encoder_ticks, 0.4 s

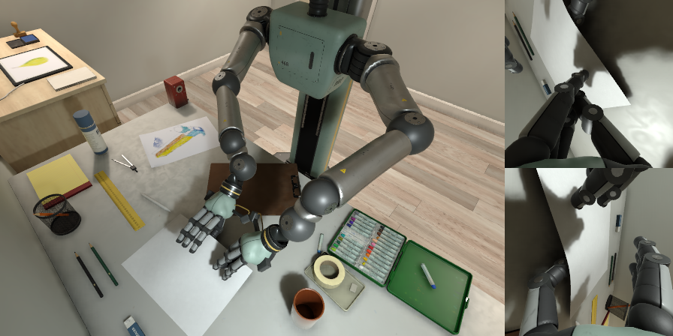R joints 72 -15 -78 44 -25 -52 95, 777 206 43, 81 13 -57, 57 7 82, 86, tips 0 -24 144, 23 74 147, 0 80 145, -23 74 146. L joints 90 48 -98 66 -44 16 76, 768 314 41, 50 -40 -77, -60 48 -64, 0, tips 0 -26 140, 23 -9 155, 0 -35 157, -23 -9 156. Torso joints 548. Camera 941 553 722, -49 -48 -73, -70 72 0
2866,1874,1166,2548,1769,1454,3130,86,0,-24,144,23,74,147,0,80,145,-23,74,146,3071,2594,935,2797,1547,2225,2910,0,0,-26,140,23,-9,155,0,-35,157,-23,-9,156,548

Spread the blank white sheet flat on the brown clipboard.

2866,1874,1166,2548,1769,1454,3130,43,0,-5,142,23,48,152,0,54,152,-23,47,152,3070,2593,935,2797,1547,2225,2910,0,0,-32,133,23,-9,156,0,-17,156,-23,-9,156,548
